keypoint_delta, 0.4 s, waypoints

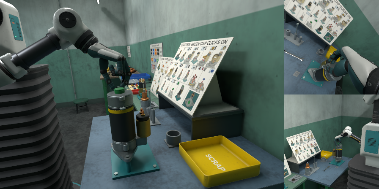R -89 107 558, 8 100 -3, 98 -7 18, 16, tips 15 32 124, 24 63 126, 6 63 125, -10 40 65, -22 40 58. Base. Camera 361, -2 25 97, 100 7 0

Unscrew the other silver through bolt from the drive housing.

R501501501503500530497499469t500500500i500500500m500500500r500500500l500500501 B500500500
